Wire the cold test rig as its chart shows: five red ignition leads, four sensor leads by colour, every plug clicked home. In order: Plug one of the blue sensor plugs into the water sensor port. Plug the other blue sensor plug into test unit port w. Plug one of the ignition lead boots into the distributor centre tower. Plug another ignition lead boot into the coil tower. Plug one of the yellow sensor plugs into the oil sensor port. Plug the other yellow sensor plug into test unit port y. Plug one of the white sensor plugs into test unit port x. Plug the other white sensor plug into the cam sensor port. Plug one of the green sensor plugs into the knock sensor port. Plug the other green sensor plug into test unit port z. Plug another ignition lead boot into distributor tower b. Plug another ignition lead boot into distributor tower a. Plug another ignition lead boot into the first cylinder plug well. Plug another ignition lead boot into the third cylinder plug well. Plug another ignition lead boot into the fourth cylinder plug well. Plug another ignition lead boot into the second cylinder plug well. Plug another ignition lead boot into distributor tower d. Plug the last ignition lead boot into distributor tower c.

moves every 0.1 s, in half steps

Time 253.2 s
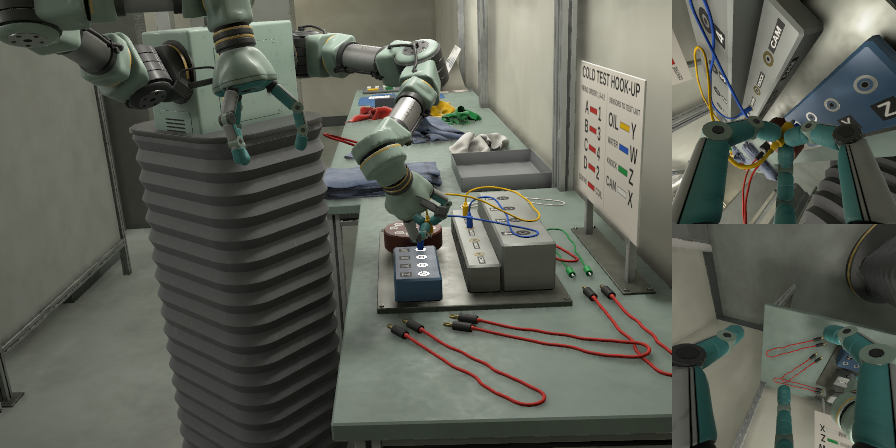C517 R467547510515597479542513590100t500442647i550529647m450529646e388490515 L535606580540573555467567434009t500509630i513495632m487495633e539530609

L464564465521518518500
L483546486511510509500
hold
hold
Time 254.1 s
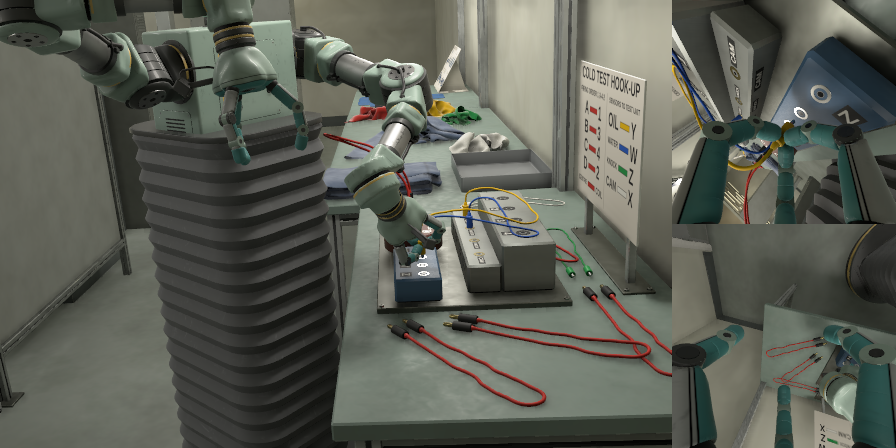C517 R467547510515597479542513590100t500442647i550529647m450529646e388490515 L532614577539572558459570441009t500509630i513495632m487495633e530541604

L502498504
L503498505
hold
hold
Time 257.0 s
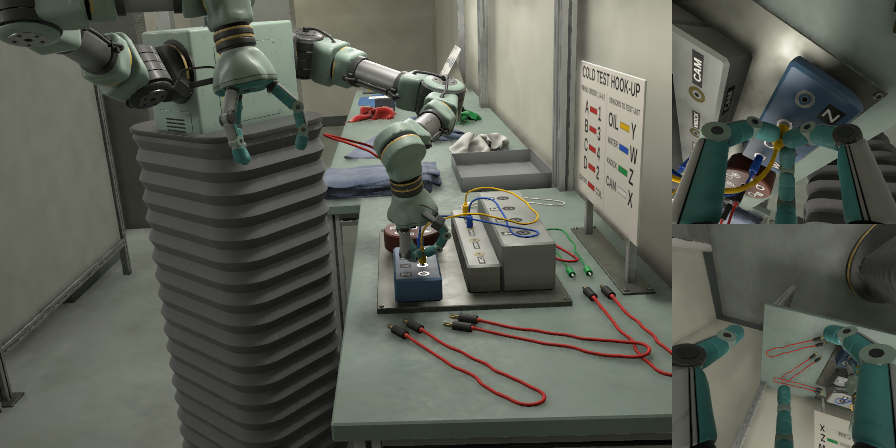C517 R467547510515597479542513590100t500442647i550529647m450529646e388491515 L532618576515596522445527421008t500508628i513494632m487497631e550550627

hold
hold
L500502506493500505500t500499500i493503496m507501497
L502500507487500510500t500500499i499500500m501500500e511526533
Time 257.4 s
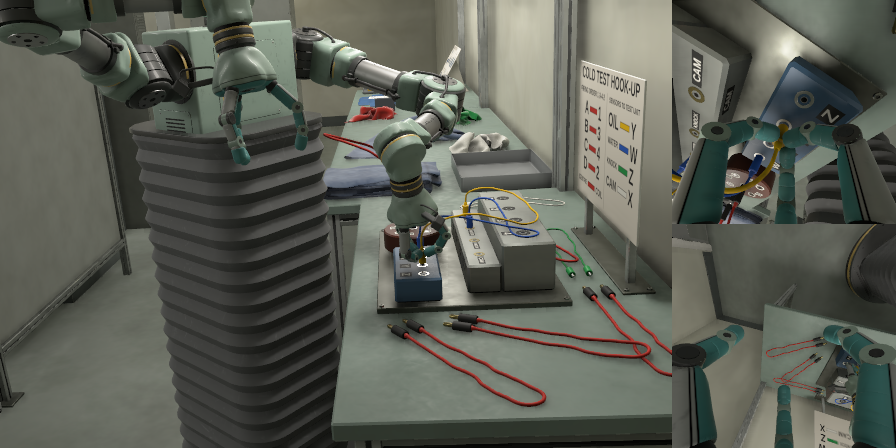C517 R467547510515597479542513590100t500442647i550529647m450529646e388491515 L532618576515596522445526421008t500508629i513494632m487497631e551550628

L505500510481500513500t500502500i501499500m499499500
L507500514479500516500t500503500i503498500m498498500
L507500516480500514500t500504501m497498500
L507498516482500511500
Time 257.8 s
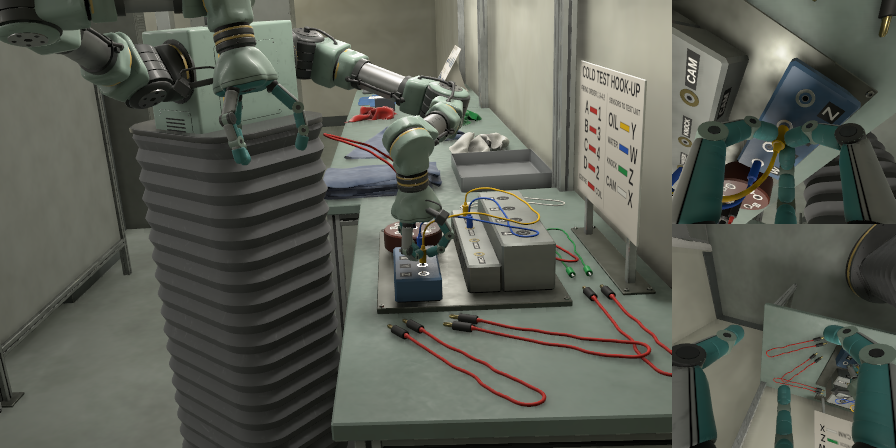C517 R468547510515597479542513590100t500442647i550529647m450529646e388490515 L533619577507599511444513418013t500510629i515493632m485495631e554555636

L505498512488500508500t500503501m500499500
Lt500503501i499500500
Li499500500
Lt500503503i496501500m504499501
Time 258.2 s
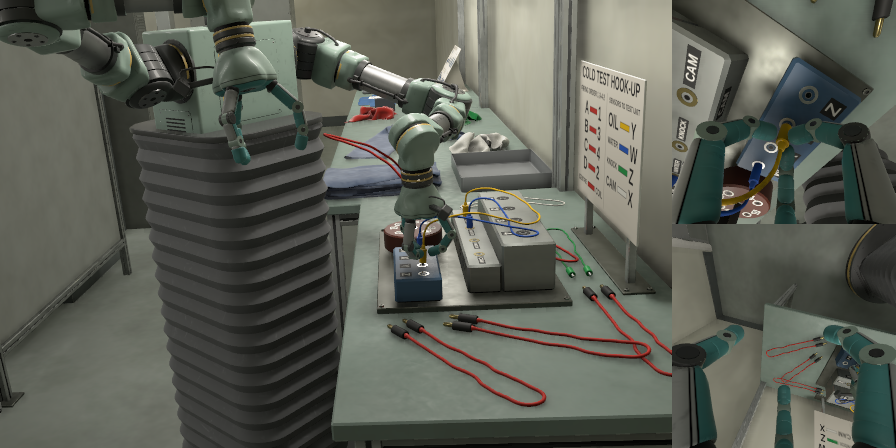C517 R467547510515597479542513590100t500442647i550529647m450529646e388490515 L533619578504600506443507418016t500514630i516492632m485494631e555557641

Li496501500m504499501
Lt500502502i496502500m504500501
Li496502500m504502500
L499496502t500498499i498501498m502501498
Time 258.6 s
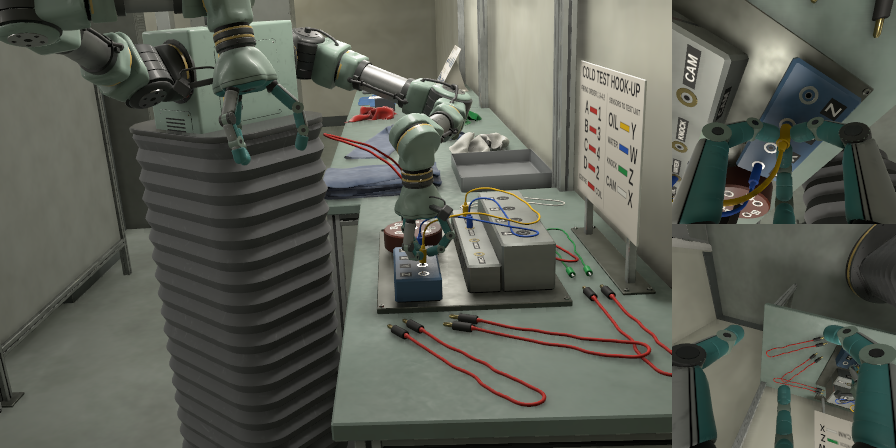C517 R467547510515597479542513590100t500442647i550529647m450529646e388490515 L533619578504600506444507418013t500516632i512494633m488494633e555557641

Lt500492495i490505492m510505492
Lt500486490i482509484m518509484
Lt500483488i477512478m523512478
Li479512480m522512479
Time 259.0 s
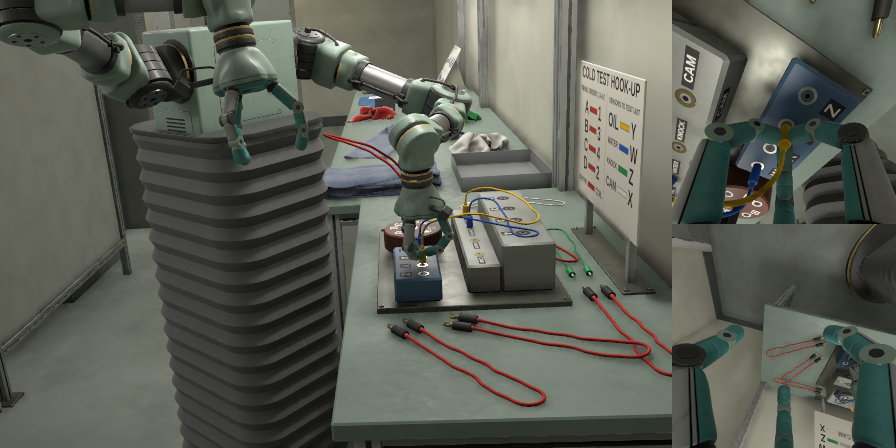C517 R467547510515597479542513590100t500442647i550529647m450529646e388490515 L533619578503600506443507418009t500513631i510495631m489495631e555557641

L500496503
L499498502
L497500500
L497504500
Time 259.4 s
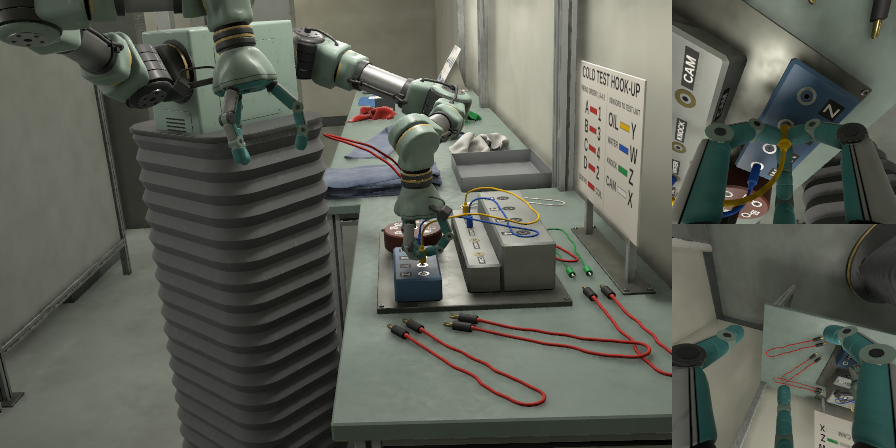C517 R467547510515597479542513590100t500442647i550529647m450529646e388490515 L533619578504600506444507418008t500513631i510494631m489495631e555557641

L497510500
L499516502
L499520502
L500522503
